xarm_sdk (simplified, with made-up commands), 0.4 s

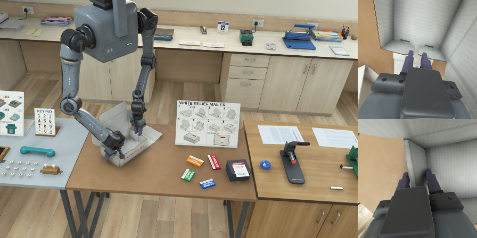R 166 -197 35, -40 -7 -91, -10 99 -3, 46. L 155 49 82, 0 -1 -100, -99 -12 0, 23. Base. Camera 1461 -1018 1442, -54 60 -59, 72 69 4
right.set_servo_cartesian([166.5, -197.3, 35.1, -178.1, -24.1, -175.2])
right.set_gripper_position(416)
left.set_servo_cartesian([154.9, 49.2, 81.7, -179.9, -0.5, -83.1])
left.set_gripper_position(206)
base.move(0.0, 0.0, 0.0)

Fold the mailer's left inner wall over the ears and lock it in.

right.set_servo_cartesian([166.0, -200.9, 30.1, -178.1, -24.1, -175.7])
right.set_gripper_position(0)
left.set_servo_cartesian([151.5, 49.8, 75.9, -180.0, -0.3, -83.3])
left.set_gripper_position(219)
base.move(0.0, -0.1, 0.0)
